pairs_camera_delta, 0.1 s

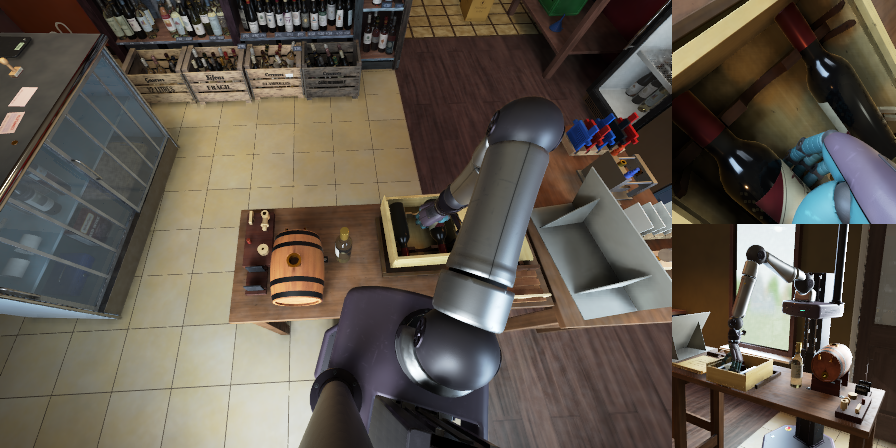R 365 -10 998, 53 10 84, -82 32 48, 59, tips 15 13 124, 21 87 126, 4 86 125, -12 85 121, -26 73 110. Base. Camera 941, 0 -44 -90

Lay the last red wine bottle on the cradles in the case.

position x=+0 y=+3 z=+3 rotation rx=-1.2 ry=+0.5 rz=-0.3 grip=+4 thumb thumb_x=-1 thumb_y=-7 thumb_z=+0 index index_x=+0 index_y=-2 index_z=+0 middle middle_x=+0 middle_y=-2 middle_z=+0 ring ring_x=+0 ring_y=+0 ring_z=+0 little little_x=+0 little_y=+22 little_z=-3 | base forward=+0 left=+0 turn_left=+0.0
